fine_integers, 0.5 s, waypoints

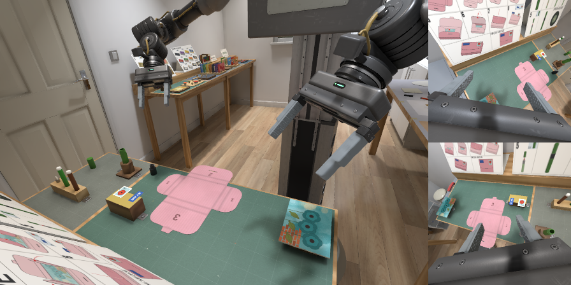R 434 -345 1077, 54 42 -73, 57 -82 -4, 70. L 525 130 1086, 52 -43 -74, -54 -84 11, 110. Camera 839 213 1265, -69 -56 -46, -59 80 -8
43436,-34490,107662,-25881,-7948,-9920,7000,52455,13001,108602,25897,-6999,9473,11000

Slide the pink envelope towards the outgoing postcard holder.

44570,-21029,106815,-29201,-4293,-7512,7000,44107,14353,110445,30017,-87,7640,11000
